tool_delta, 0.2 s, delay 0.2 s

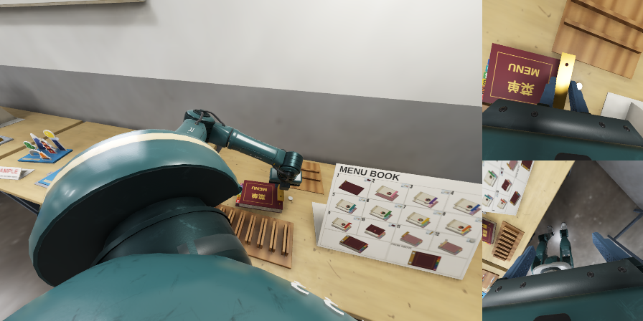R 390 144 -61, 0 100 0, 52 0 -86, 110. L 168 518 451, 7 92 38, 99 -1 -16, 25. Base. Head 59 40. Camera 602, 0 64 76, 100 0 0

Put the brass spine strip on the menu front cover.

R500500500 L491499508500500501475 B500500500 E500500
